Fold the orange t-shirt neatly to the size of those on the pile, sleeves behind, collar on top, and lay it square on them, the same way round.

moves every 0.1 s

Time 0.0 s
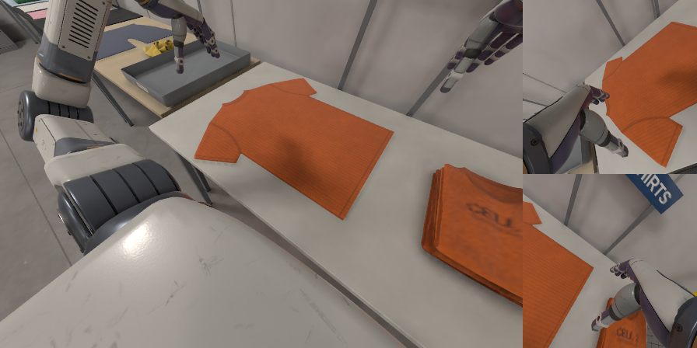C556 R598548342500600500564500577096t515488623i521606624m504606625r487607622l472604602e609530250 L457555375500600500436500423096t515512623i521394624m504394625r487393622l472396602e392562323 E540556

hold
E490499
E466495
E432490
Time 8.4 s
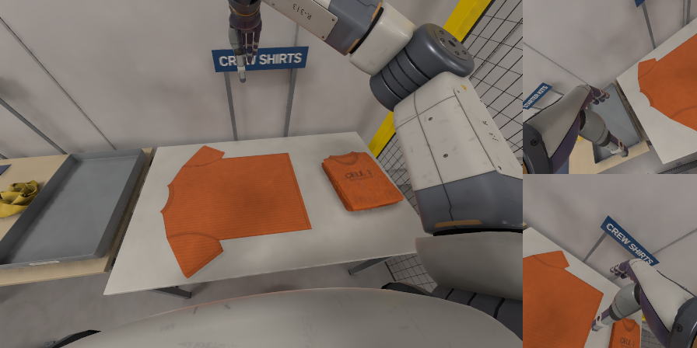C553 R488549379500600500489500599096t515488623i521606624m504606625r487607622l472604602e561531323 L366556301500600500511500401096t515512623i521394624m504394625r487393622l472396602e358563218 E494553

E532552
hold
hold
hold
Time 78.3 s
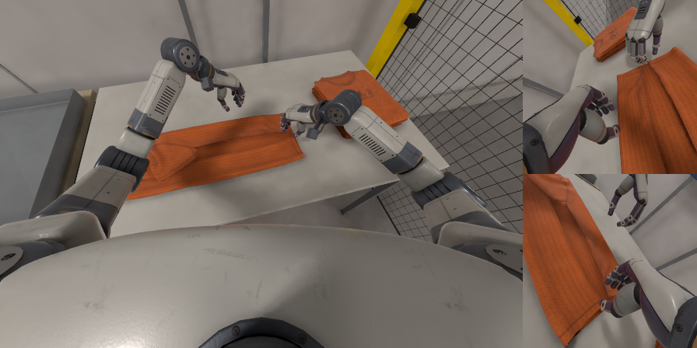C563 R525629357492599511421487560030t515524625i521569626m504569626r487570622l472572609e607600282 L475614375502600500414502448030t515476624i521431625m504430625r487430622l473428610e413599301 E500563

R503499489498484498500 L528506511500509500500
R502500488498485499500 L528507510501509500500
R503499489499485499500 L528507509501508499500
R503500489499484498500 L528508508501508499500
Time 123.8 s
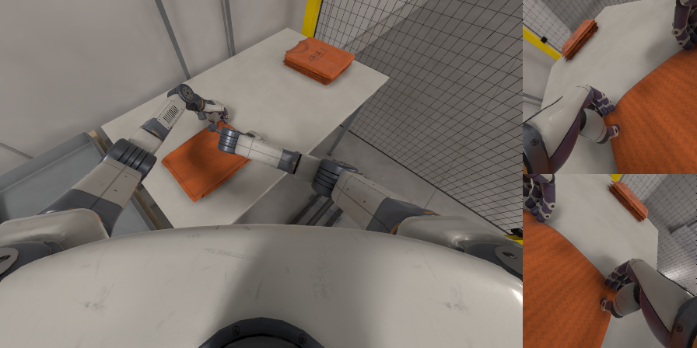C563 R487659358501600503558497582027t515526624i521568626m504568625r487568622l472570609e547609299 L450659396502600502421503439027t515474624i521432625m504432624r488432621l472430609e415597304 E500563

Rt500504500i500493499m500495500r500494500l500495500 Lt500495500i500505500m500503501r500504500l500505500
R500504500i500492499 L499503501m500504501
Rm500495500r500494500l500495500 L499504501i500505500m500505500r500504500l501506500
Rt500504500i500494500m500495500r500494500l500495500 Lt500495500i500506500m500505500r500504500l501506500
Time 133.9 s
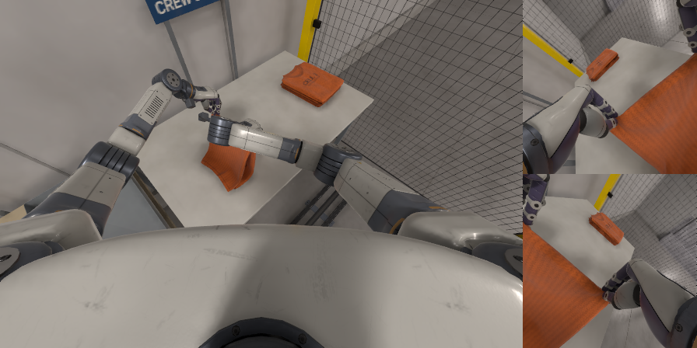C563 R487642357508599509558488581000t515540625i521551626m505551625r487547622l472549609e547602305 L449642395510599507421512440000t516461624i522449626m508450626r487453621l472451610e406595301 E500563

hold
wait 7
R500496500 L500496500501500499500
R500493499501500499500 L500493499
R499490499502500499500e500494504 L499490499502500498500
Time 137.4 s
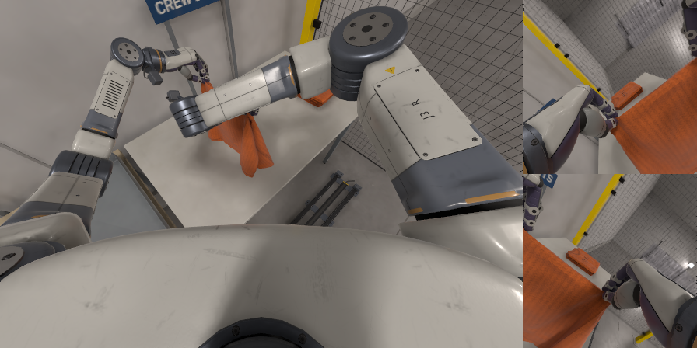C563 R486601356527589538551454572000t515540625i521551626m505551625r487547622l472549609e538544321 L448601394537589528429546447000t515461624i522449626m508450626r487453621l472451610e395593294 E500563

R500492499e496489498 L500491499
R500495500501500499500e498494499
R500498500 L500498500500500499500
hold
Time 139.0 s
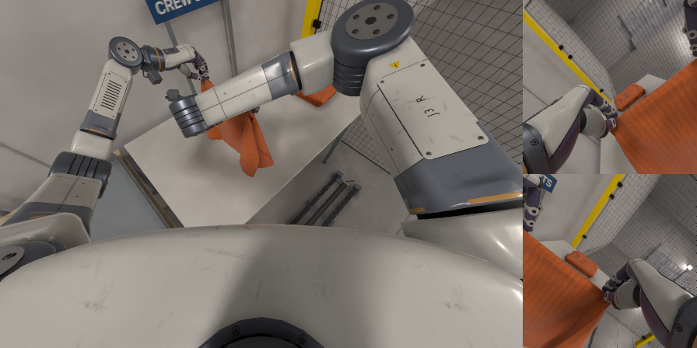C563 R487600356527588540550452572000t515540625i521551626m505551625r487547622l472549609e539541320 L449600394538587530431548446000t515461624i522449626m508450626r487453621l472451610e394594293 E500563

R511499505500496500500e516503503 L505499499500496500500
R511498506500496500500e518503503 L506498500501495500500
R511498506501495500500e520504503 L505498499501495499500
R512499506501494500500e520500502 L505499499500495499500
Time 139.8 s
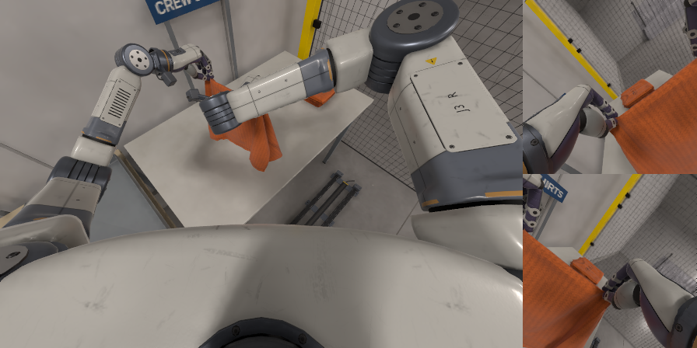C564 R496599362522587544538451578000t514540625i521551626m505551625r487547622l472549609e554541322 L453599394534587536440549437000t515461624i522449626m508450626r487453621l472451610e393596291 E500563

R515499509501494500500 L507498498501493499500
R515498509501493500500 L508498498500493499500
R515497510501493500500 L509498498500493500500
R516498510501493500500 L509498498501493500500
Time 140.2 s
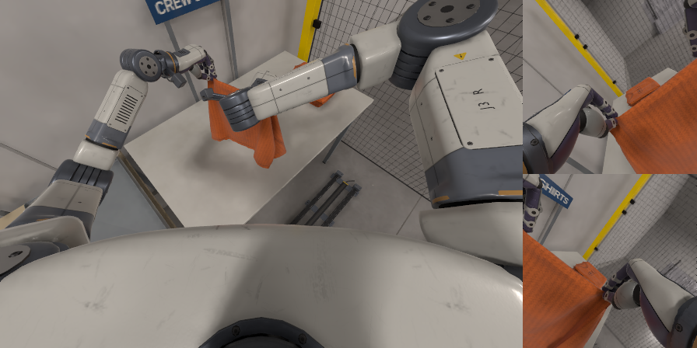C563 R502598366517586547531450581000t514540625i521551626m505551625r487547622l472549609e563539321 L456598393531587540447550432000t515461624i522449626m508450626r487453621l472451610e393597290 E500563

R517498510501492499500i497478490 L510498498501492500500
R517498510501492499500 L510498498501492500500
R516498511500492500500m500489495 L510498498501492499500
R516498511500492500500 L510498497501492499500
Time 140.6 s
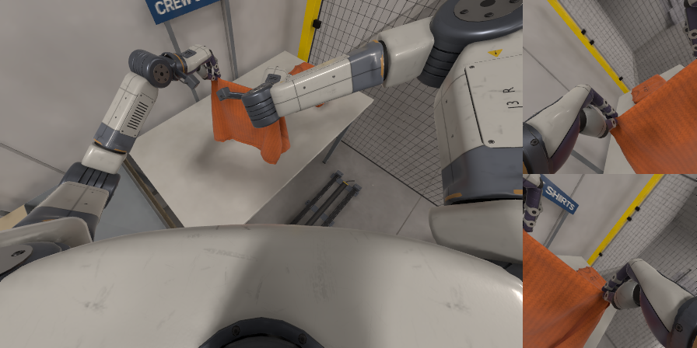C563 R508597370513586550521449583000t514540624i522550626m505551625r487547622l472549609e573537319 L460597392527586544455551427000t515461624i522449626m508450626r487453621l472451610e396600289 E500563

R516497511501492500500 L511498497500492500500
R517498511501492500500t505536481 L512498497500492500500
R517498512501492500500m501489494 L511497498501492500500e511507502
R517497512501492500500 L511498498501492500500
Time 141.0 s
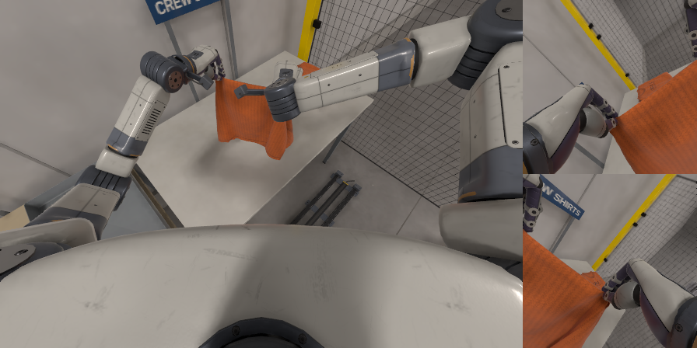C563 R515596375507585552512448585000t514540625i522550626m504550626r487547622l472549609e584535316 L464596392522585547464552423000t515461624i522449626m508450626r487453621l472451610e401604290 E500563

R516497512501491500500 L512497497501492500500
R516498512501491500500 L513498497501492500500
R516498512501492500500 L512498497501492500500
R516498512501492501500 L512499497501492500500
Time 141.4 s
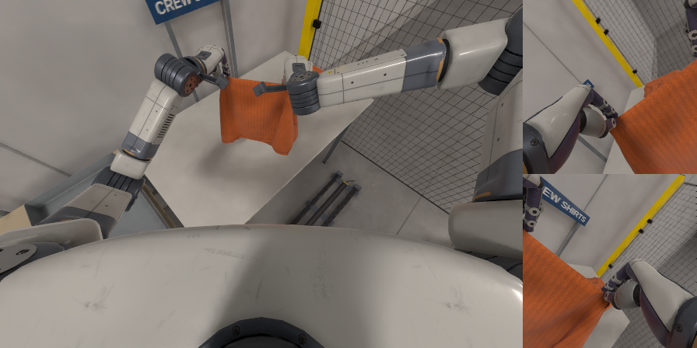C563 R521596380501585553502447585000t514540625i522550625m505550626r487547622l472549609e594535311 L469596391517585551473553420000t515461624i522449626m508449626r487453621l472451610e407607291 E500563

R515498512501492501500e518499489 L512498497501492500500
R514497512501492500500e517497489 L512498497501492500500
R513497512501493500500e515498490 L512497497501492500500
R513498511501493500500 L512498497500492500500
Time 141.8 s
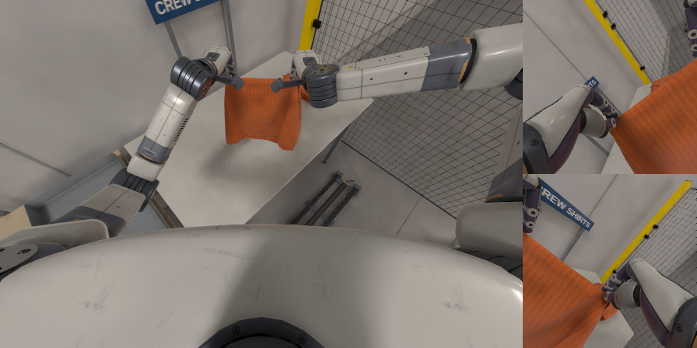C563 R527595385495584554492446584000t514540624i522550625m505550626r487547622l472549609e601534307 L473595390511584553482555418000t515461624i522449626m508449626r487453621l472451610e415611292 E500563

R513498510501493500500 L512498498500493500500
R513497511501493500500 L512498498501493500500
R512498511501493500500 L512498498501493500500
R511498510501493501500 L511499497501493500500
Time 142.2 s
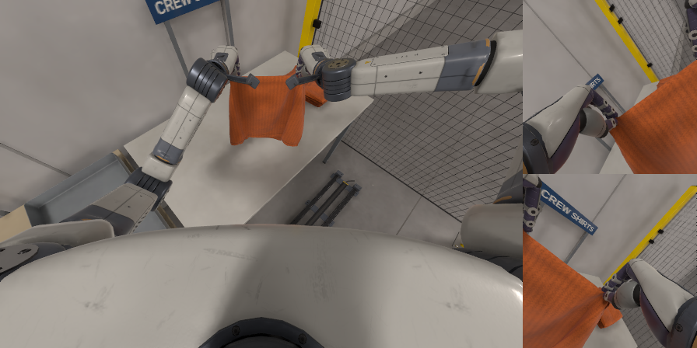C563 R531594389490583554484445582000t514540624i522549625m505550626r487547622l472549609e606535303 L478594389506583555491555417000t515461624i522449626m508449626r487453621l472451610e423612293 E500563

R510499509500493501500 L510498498501493500500
R510498509500494500500 L511498498500494500500e512499505
R509498508501494500500 L511498498500495500500e507495507
R508498508501495500500 L509498498501495500500e505495507
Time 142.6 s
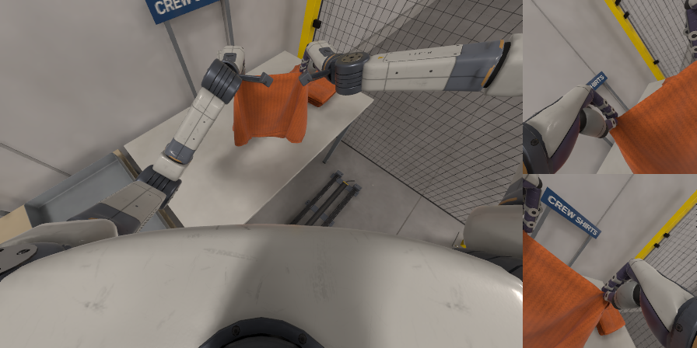C563 R535593393485583554477444580000t514540624i522549625m505550626r487547622l472549609e609536301 L482593388502583556498556417000t515461624i522449626m508449626r487453621l472451610e428612295 E500563

R508499508501495501500 L509499498501495500500e505495506
R507499507501495500500 L508499498500495500500e505495507
R507499506500496500500 L508498498500495500500e505494507
R507499505500496500500 L508499498500496500500e504494507
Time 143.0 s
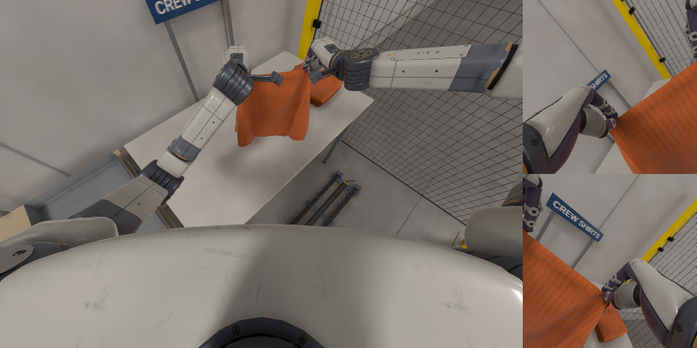C564 R538593396481583553472444578000t514540624i522549625m505550626r487547622l472549609e611537299 L485593387498583556504556417000t515461624i522449626m508449626r487453621l472451610e430610297 E500563

R506498505 L506499499501497500500e502494506
R503499503501498500500 L503499500500498500500
R500499501
hold
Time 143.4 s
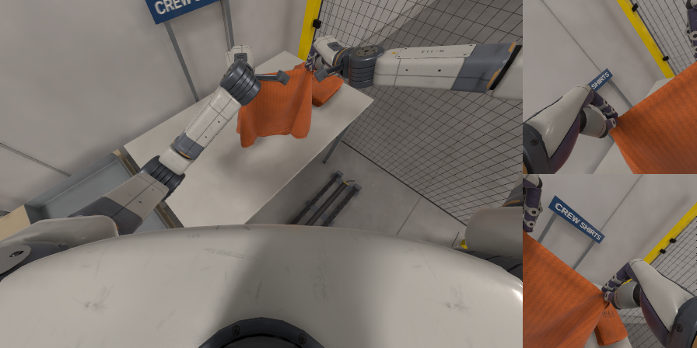C564 R540593397479582553470443576000t514540624i522549625m505550626r487547622l472549609e612538299 L487592387496583556507556418000t515461624i522449626m508449626r487453621l472451610e431609299 E500563

L500500499
hold
hold
hold
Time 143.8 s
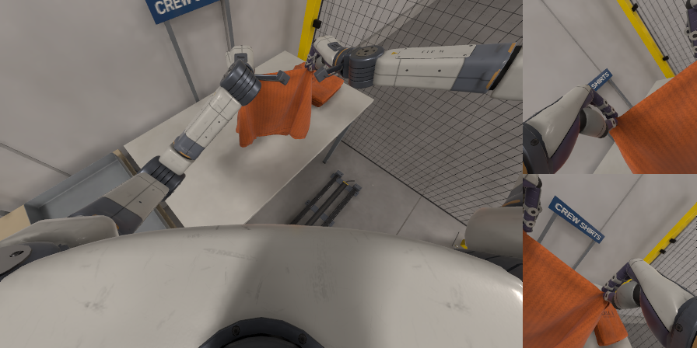C563 R540592397479582553470443576000t514540624i522549625m505550626r487547622l472549609e612538299 L487592387496583556507556418000t515461624i522449626m508449626r487453621l472451610e431609299 E500563

hold
hold
hold
hold
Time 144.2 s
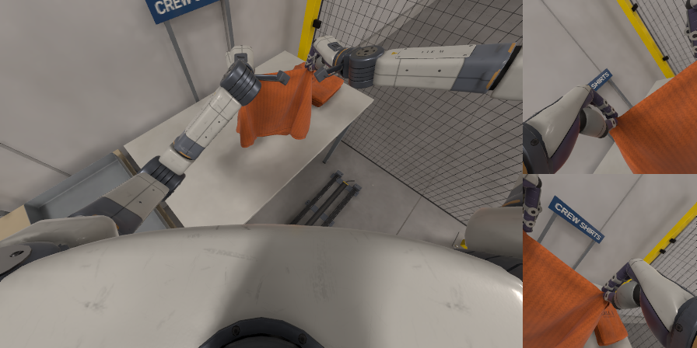C564 R540593397479582553470443576000t514540624i522549625m505550626r487547622l472549609e612538299 L487592387496583556507556418000t515461624i522449626m508449626r487453621l472451610e431609299 E500563

hold
hold
hold
hold
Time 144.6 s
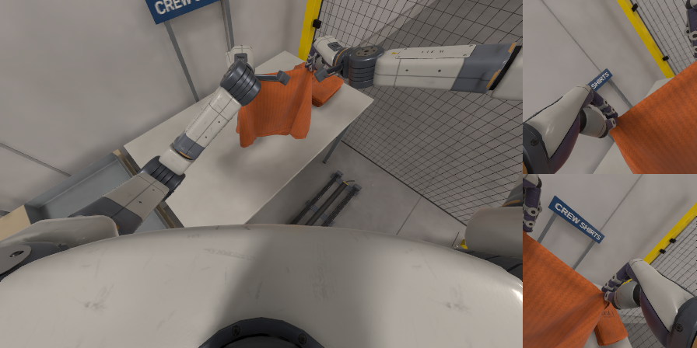C563 R540593397479582553470443576000t514540624i522549625m505550626r487547622l472549609e612538299 L487592387496583556507556418000t515461624i522449626m508449626r487453621l472451610e431609299 E500563

B501498501
B503496503
B508492505
B512488507
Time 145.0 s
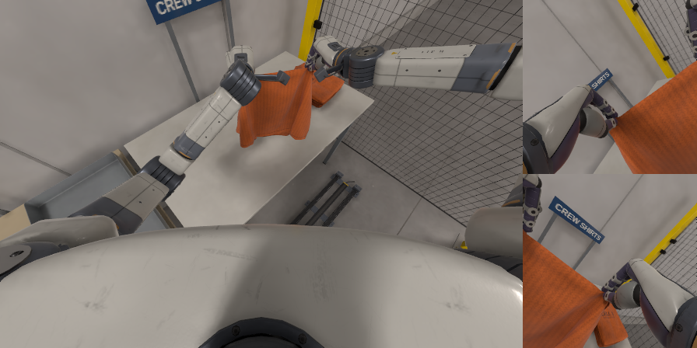C563 R540592398479582553470443576000t514540624i522549625m505550626r487547622l472549609e613538300 L487592387496582556507557418000t515461624i522449626m508449626r487453621l472451610e431609300 E500563

B515484510
B518481513
B522477515
B525472517
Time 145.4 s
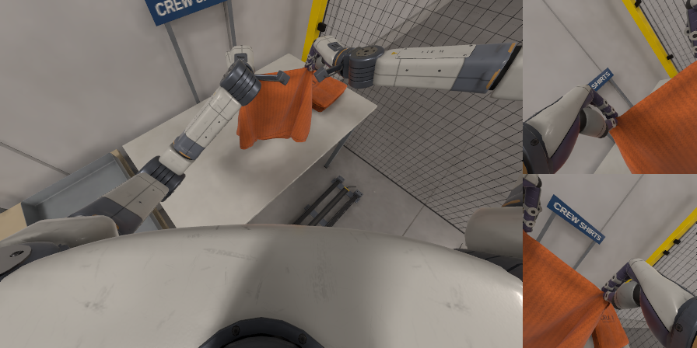C563 R540592397479582553470443576000t514540624i522549625m505550626r487547622l472549609e612538299 L487592387496583556507556418000t515461624i522449626m508449626r487453621l472451610e431609299 E500563

B528468520
B530466522
R502501501 B533461523
B534458524
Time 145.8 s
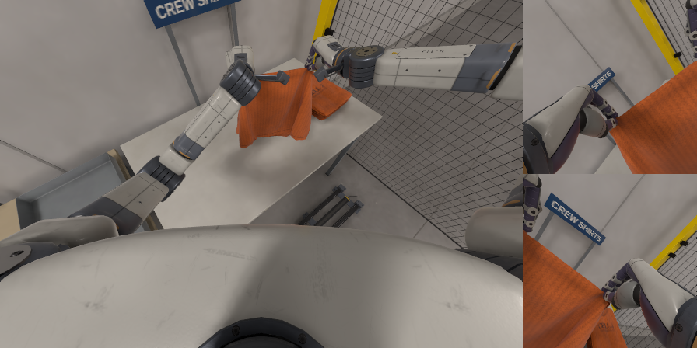C563 R540592397479582553470443576000t514540624i522549625m505550626r487547622l472549609e612538299 L487592387496583556507556418000t515461624i522449626m508449626r487453621l472451610e431609299 E500563

B536455527
B537451529
B539447530
B539444530
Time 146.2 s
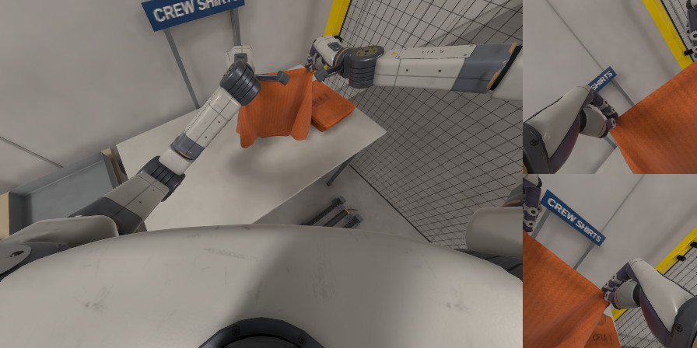C563 R540592397479582553470443576000t514540624i522549625m505551626r487547622l472549609e613538299 L487592387496583556507556418000t515461624i522449626m508449626r487453621l472451610e431609299 E500563

B538441531
B539438533
B539437534
B537434534
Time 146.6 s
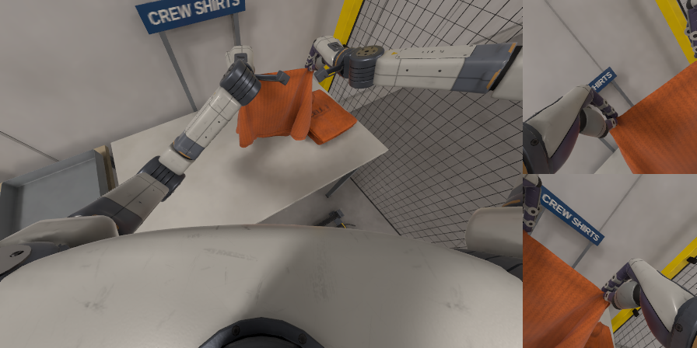C563 R540592397479582553470443576000t514540624i522549625m505551626r487547622l472549609e612538299 L487592387496583556506556418000t515461624i522449626m508449626r487453621l472451610e430609299 E500563

B536432534
B535431534
B532431534
B531430535
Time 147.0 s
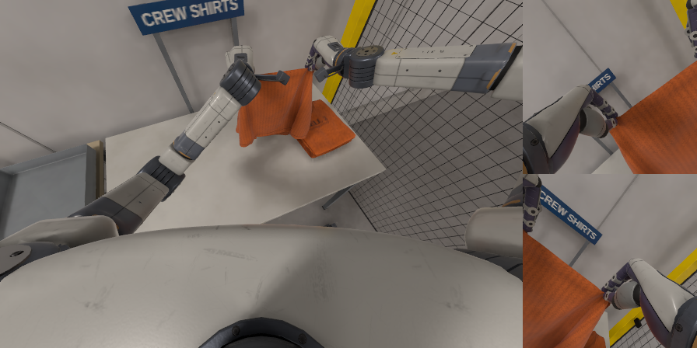C564 R540593397479582553470443577000t513540624i522549625m505551626r487547622l472549609e612538298 L487593387496583556506556418000t515461624i522449626m508449626r487453621l472451610e431609299 E500563

L500499499 B529431534
B525433532
B523433532
B522435531
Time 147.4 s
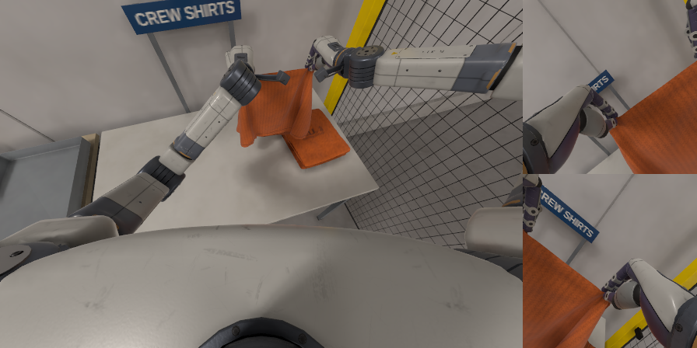C564 R540593397479582553470443577000t513540624i522549625m505551626r487547622l472549609e612538298 L487593387496583556506556418000t515461624i522449626m508449626r487453621l472451610e431609299 E500563

B519436530
B516439529
B515442527
B513447525
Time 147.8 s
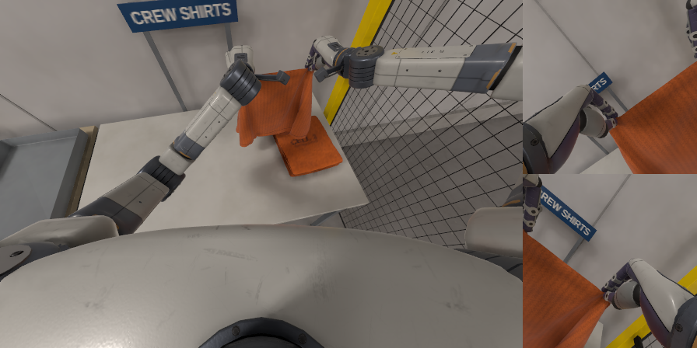C563 R540593397479582553470443577000t513540624i522549625m505551626r487547622l472549609e612538299 L487592387496583556506556418000t515461624i522449626m508449626r487453621l472451610e430609299 E500563

B510450523
B508455522
B507459520
B506463518
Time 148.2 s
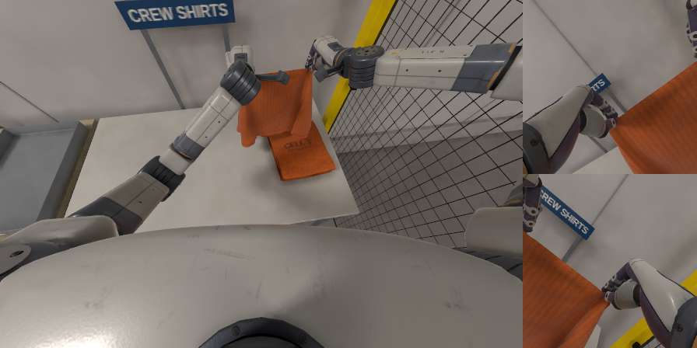C563 R540593397479582553470443576000t513540624i522549625m505551626r487547622l472549609e612538299 L487592387496583556506556418000t515461624i522449626m508449626r487453621l472451610e430609299 E500563

B505468515
B504473512
B502478510
B502483508
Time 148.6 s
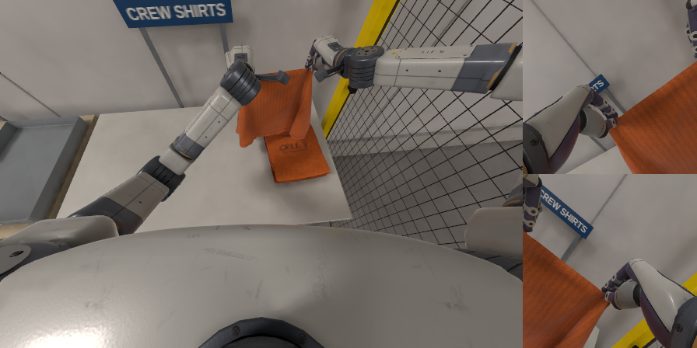C564 R540593397479582553470443577000t513540624i522549625m505551626r487547622l472549609e612538298 L487593387496583556506556418000t515461624i522449626m508449626r487453621l472451610e430609298 E500563

B502488506
hold
hold
hold
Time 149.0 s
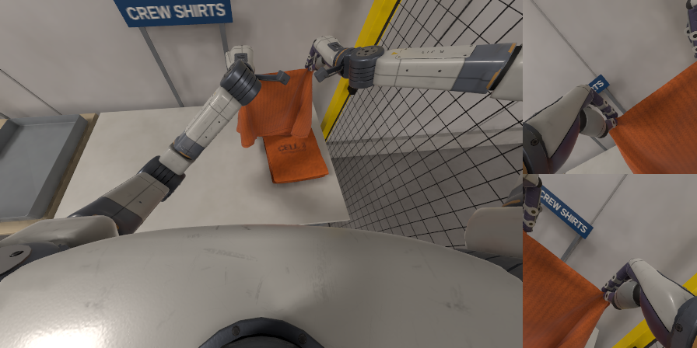C564 R540593397479582553470443576000t513540624i522549625m505551626r487547622l472549609e612538298 L487592387496583556506556418000t515461624i522449626m508449626r487453621l472451610e430609299 E500563

hold
hold
hold
hold
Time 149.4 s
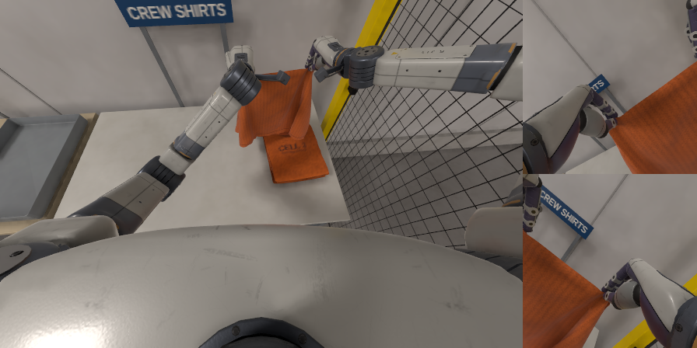C563 R540592397479582553470443576000t513540624i522549625m505551626r487547622l472549609e612538299 L487592387496583556507556418000t515461624i522449626m508449626r487453621l472451610e431609299 E500563

hold
hold
hold
hold
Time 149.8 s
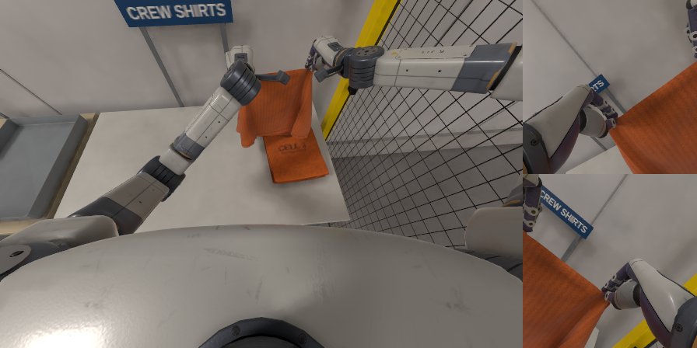C564 R540593397479582553470443576000t513540624i522549625m505551626r487547622l472549609e612538299 L487592387496583556507556418000t515461624i522449626m508449626r487453621l472451610e431609299 E500563

hold
hold
hold
hold
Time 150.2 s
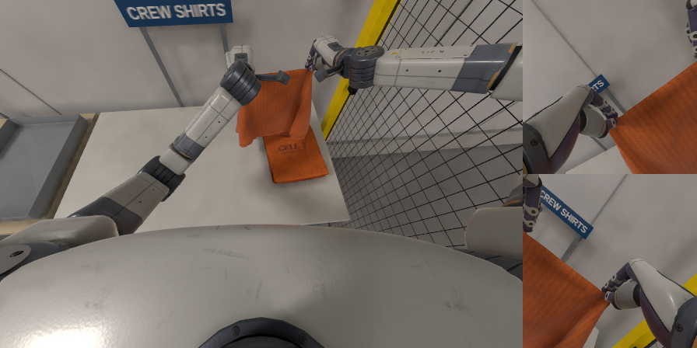C564 R540593397479582553470443576000t513540624i522549625m505551626r487547622l472549609e612538299 L487592387496583556507556418000t515461624i522449626m508449626r487453621l472451610e431609299 E500563

hold
hold
hold
hold
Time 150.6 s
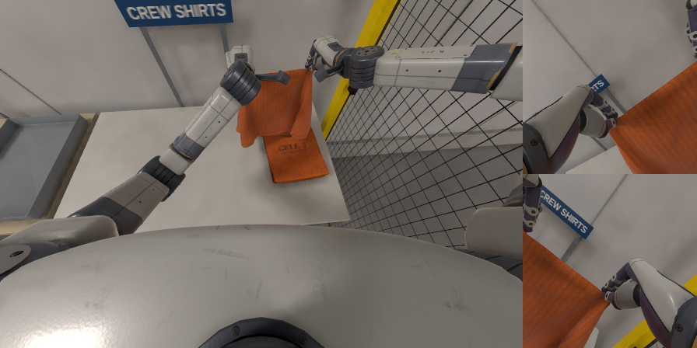C563 R540593397479582553470443576000t513540624i522549625m505551626r487547622l472549609e612538299 L487592387496583556507556418000t515461624i522449626m508449626r487453621l472451610e431609299 E500563

hold
hold
hold
hold
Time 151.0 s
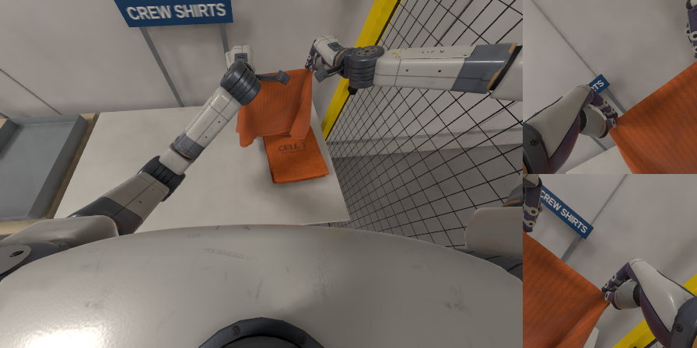C563 R540593397479582553470443576000t513540624i522549625m505551626r487547622l472549609e612538299 L487592387496583556507556418000t515461624i522449626m508449626r487453621l472451610e431609299 E500563

hold
hold
hold
hold
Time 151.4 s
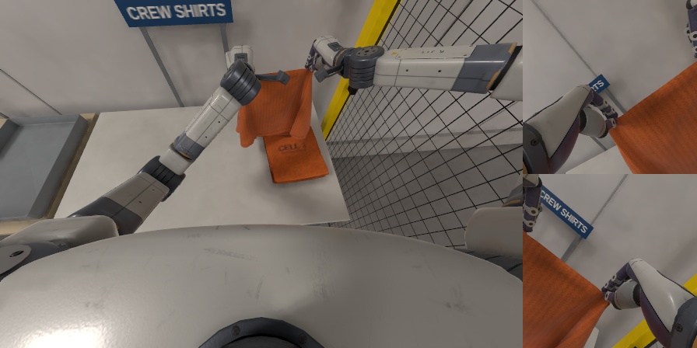C563 R540593397479582553470443576000t513540624i522549625m505551626r487547622l472549609e612538299 L487592387496583556507556418000t515461624i522449626m508449626r487453621l472451610e431609299 E500563

hold
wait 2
R502500503 L502500503e499497503
R504500506 L504500505e498493506
R505500508 L506500508501500501500e498491508
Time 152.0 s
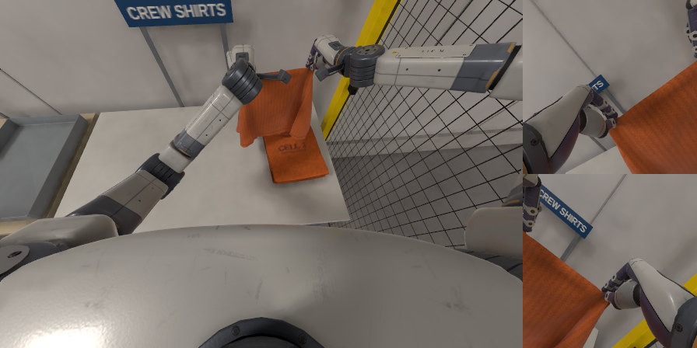C563 R541593399479582553470443576000t513540624i522549625m505551626r487547622l472549609e612538299 L488592388496582556507557418000t515461624i522449626m508449626r487453621l472451610e431608300 E500563

R506500508 L506500509e499490508
R507500509 L507500510e503492507
R507499510 L507499510
R507499511501500501500 L508500510
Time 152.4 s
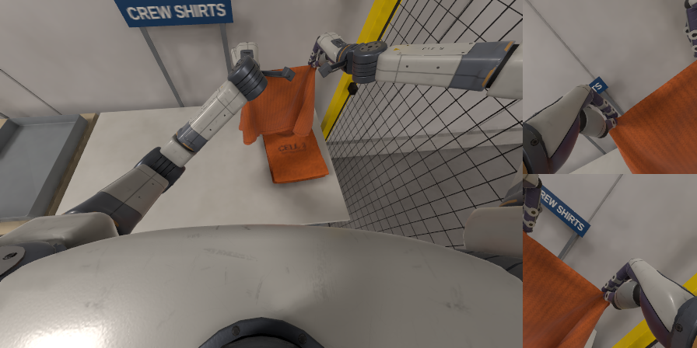C563 R543593403479582553470443576000t513540624i522549625m505551626r487547622l472549609e611539300 L491593392495582557506557418000t515461624i522449626m508449626r487453621l472451610e432604303 E500563

R508500511 L508499512501500500500
R510501513 L509499513
R509499514501500500500 L509500514501500500500
R509500514 L508500515
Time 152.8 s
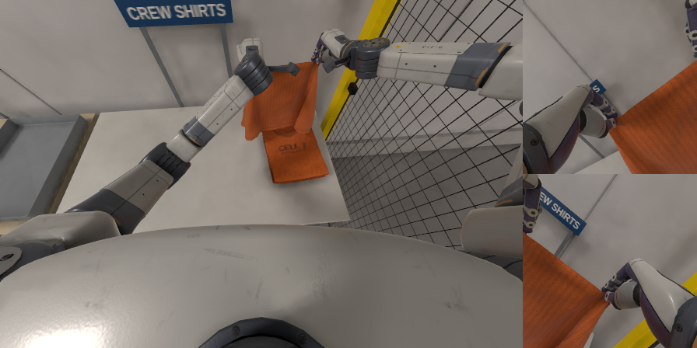C564 R547593408479581554470442576000t513540624i522549625m505551626r487547622l472549609e611541301 L494593398495582558506558419000t515461624i522449626m508449626r487453621l472451610e436602305 E500563

R509500514501501500500 L508500515502501500500
R509500516 L508500516
R508500517501500501500 L509501517
R508501518501500501500 L509500518501500500500
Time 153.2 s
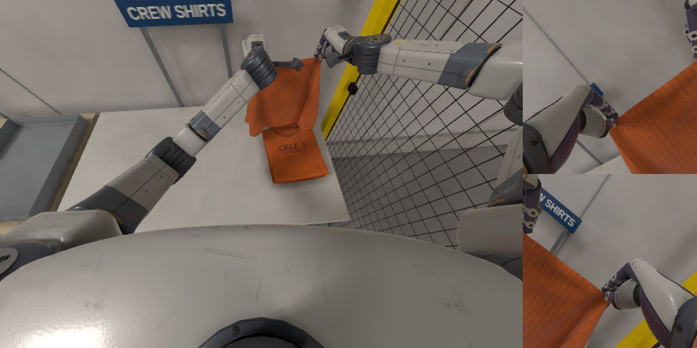C563 R550593415478581555471441575000t513540624i522549625m505551626r487547622l472549609e609543303 L498593405496581559505559419000t515461624i522449626m508449626r487453621l472451610e440600307 E500563

R509501519 L508501519
R508502519502500500500 L508501519501500500500
R507501520 L507501521502500500500
R507502520 L506502521e510487508
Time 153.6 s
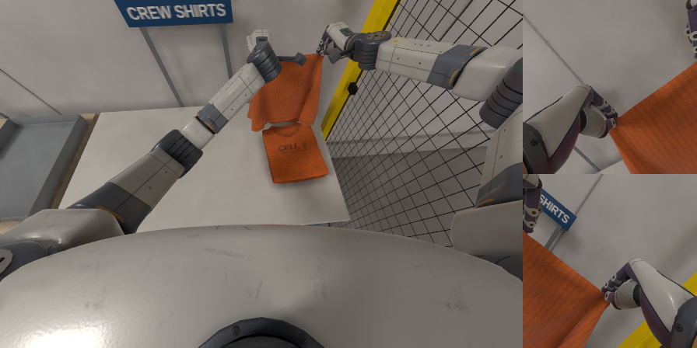C563 R554594423478580556471440574000t513540624i522549625m505551626r487547622l472549609e605548306 L501594413495580560505560420000t515461624i522449626m508449626r487453621l472451610e445596310 E500563

R506501522501501500500 L506502522e509485508
R505503521501501500500 L505503521501500499500e508484509
R504504521 L505504521e506481509
R504505520502500501500 L503505520502501500500e503481509
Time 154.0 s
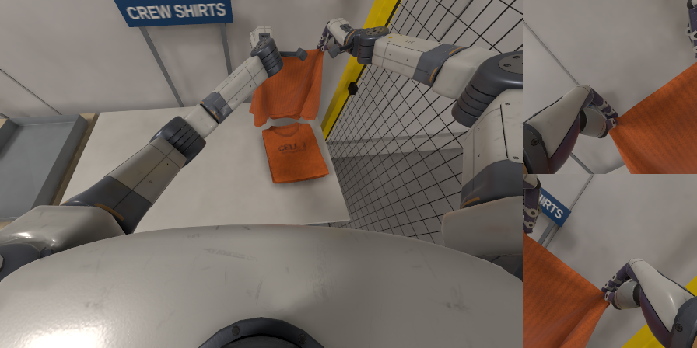C564 R556595432478579557472439574000t513540624i522549625m505551626r487547622l472549609e598552310 L503595422496579561505561421000t515461624i522449626m508449626r487453621l472451610e449589314 E500563

R503506518 L503505518e505480509
R503508515 L502508516e506483507
R502508514501501500500 L502508514501500500500e507484506
R501510511 L501511511e507489504
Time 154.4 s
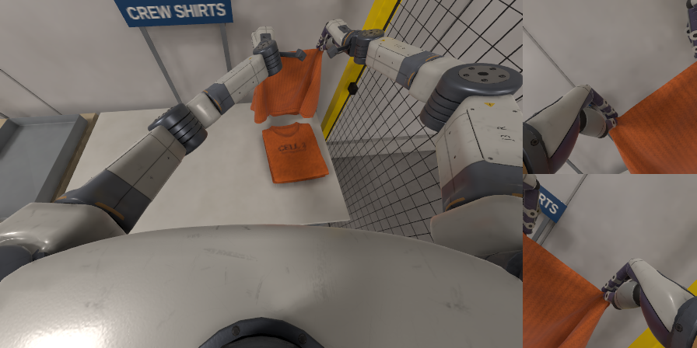C564 R557598438478578558472438573000t513540624i522549625m505551626r487547622l472549609e590558314 L504598429496578562504563422000t515461624i522449626m508449626r487453621l472451610e451581317 E500563

R500511509 L500511509501500500500e507492502
R500512507501500500500 L500513506e506496501
R500513505 L500512505501500500500e505497499
R500514503501500500500 L499514503501500500500e504499500
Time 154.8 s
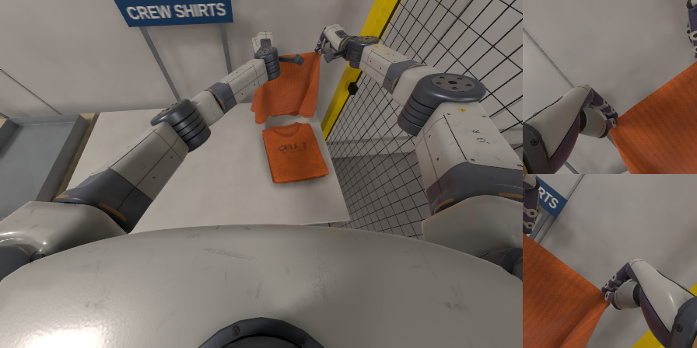C564 R557603441478578559472437573000t513540624i522549625m505551626r487547622l472549609e584564316 L504603431496577563504563423000t515461624i522449626m508449626r487453621l472451610e454579317 E500563

R499513502501500501500 L499513502e503499500
R500513501501501501500 L499513501e502500499
R499512500 L500512501e504500499
R500511500 L500511500501500500500e502500499
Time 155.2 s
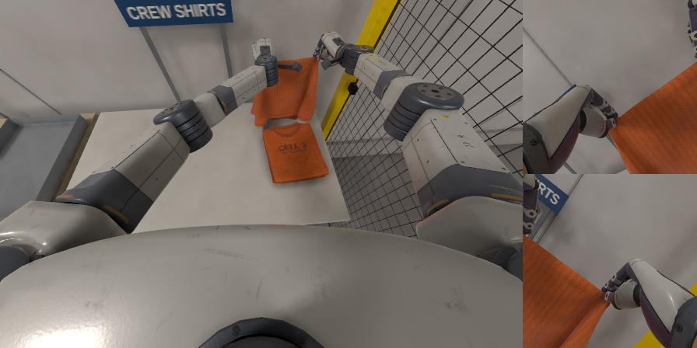C564 R557609441478577560474436572000t513540624i522549625m505551626r487547622l472549609e580569317 L504609432496577564504564423000t515461624i522449626m508449626r487453621l472451610e455579317 E500563

R499509500501500500500 L499509500e501499500
R499506500 L499505500
hold
hold
